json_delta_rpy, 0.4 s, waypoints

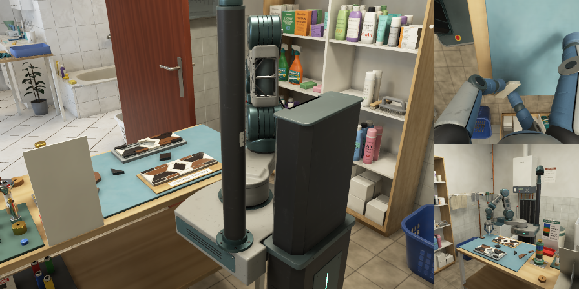R 316 -320 891, 0 0 -100, 60 -80 0, 13, tips 0 -15 158, 117 0 143, 0 16 157, -120 0 142. Base. Camera -563 653 1510, 68 -60 -42, -67 -74 -3

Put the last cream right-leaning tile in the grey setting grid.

{"arm": {"position": {"x": 41.7, "y": 30.1, "z": 29.2}, "rotation": {"roll": 0.3, "pitch": -0.5, "yaw": -8.9}, "grip": 0.00, "thumb": {"thumb_x": 0.0, "thumb_y": 1.2, "thumb_z": -0.4}, "index": {"index_x": -1.1, "index_y": 0.0, "index_z": 1.1}, "middle": {"middle_x": 0.0, "middle_y": -2.4, "middle_z": -0.9}, "ring": {"ring_x": 1.8, "ring_y": 0.0, "ring_z": 0.8}}}
